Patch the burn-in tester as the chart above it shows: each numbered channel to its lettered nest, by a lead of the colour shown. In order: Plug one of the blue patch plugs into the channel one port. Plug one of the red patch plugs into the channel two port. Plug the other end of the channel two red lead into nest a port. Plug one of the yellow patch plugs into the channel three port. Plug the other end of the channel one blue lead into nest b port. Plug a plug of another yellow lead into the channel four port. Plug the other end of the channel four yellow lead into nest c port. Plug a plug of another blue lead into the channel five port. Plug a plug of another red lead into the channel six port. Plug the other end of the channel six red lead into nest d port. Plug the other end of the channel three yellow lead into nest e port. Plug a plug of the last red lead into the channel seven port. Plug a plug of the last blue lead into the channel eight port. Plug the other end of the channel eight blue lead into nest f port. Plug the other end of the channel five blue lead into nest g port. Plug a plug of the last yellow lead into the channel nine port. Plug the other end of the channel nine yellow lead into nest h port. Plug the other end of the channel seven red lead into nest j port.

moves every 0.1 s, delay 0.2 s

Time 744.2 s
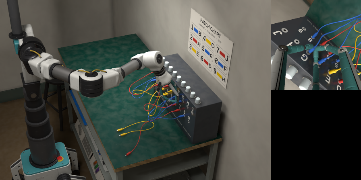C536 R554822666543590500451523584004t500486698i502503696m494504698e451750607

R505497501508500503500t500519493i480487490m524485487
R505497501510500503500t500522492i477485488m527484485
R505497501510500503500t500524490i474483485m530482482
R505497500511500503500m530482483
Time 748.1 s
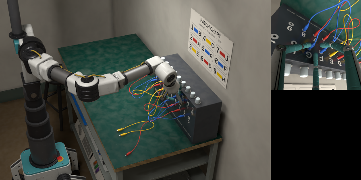C536 R550815664529586542458472586029t500480700i517510699m481510700e442752598

R454503499496540499500m501500500
R462511506496542500500
R468516509496543501500
R471519509496544501500e512501508
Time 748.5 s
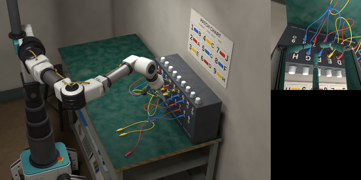C536 R537814661542587526490476597028t500479700i517510699m482510700e431755588

R473520509496544501500e520500515
R473520509496544502500e526498521
R474520509496544502500e530499526
R475520508496544503500e534497531
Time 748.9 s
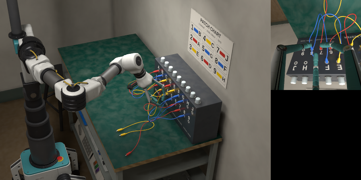C536 R528820661547588500536481591028t500479700i517510699m482510700e436755592

R475520508496544504500
R476520507497543504500
R476520507498543504500
R476520506498543504500
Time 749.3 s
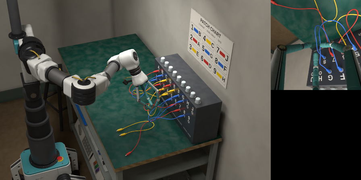C536 R520827662538589476574486565028t500479700i517510699m482510700e447754603

R477520505499544505500
R477521505499544505500e520506528
R478520505500544505500e516504524
R477520504500543505500
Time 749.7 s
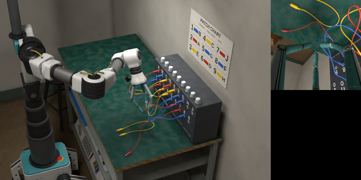C536 R512834663518590461597491525028t500479700i517510699m482510700e455756613

R477520503501543505500
R477521502502543505500
R477521502502543505500
R477520501503543504500
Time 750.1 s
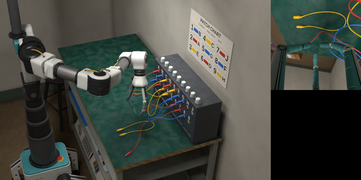C536 R503841664493591459597497478028t500479700i517510699m482510700e459758618

R476521501503543504500e495509492
R476522500504543503500
R472527499504539503500
R469532499503534502500
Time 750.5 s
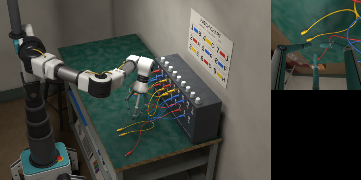C536 R495848665472591470577502436028t500479700i517510699m482510700e458761616

R470533499502523501500
R474529500
R483519501501505500500
hold
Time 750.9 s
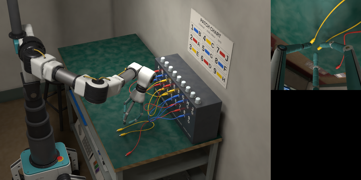C536 R485858665462591484550506414028t500479700i517510699m482510700e453765611

hold
hold
hold
R496507498500502500500
